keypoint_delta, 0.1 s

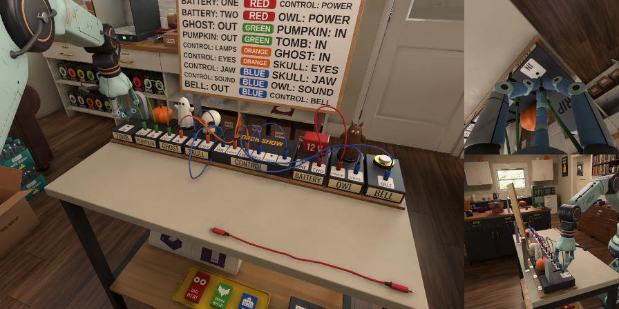R -361 393 820, 0 98 18, 11 -18 98, 6, tips 0 -12 144, 9 5 143, -10 5 143. Base. Camera 491, 0 56 83, 100 0 0

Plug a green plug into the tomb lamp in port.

R499500500504499504502501492t500513493i483491489m517491489
